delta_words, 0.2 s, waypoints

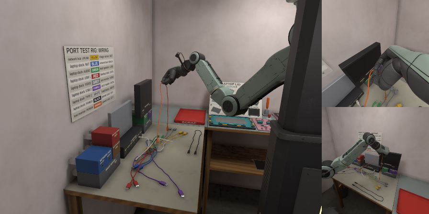R 12 212 1276, -65 74 -14, -21 0 98, 0, tips 23 47 129, 25 61 130, 8 54 76, -14 52 67. Base. Camera 545, 0 27 96, 100 -1 0

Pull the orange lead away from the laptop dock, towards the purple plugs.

R near 2t501506497i502494497m500500500r500499500 B500500500
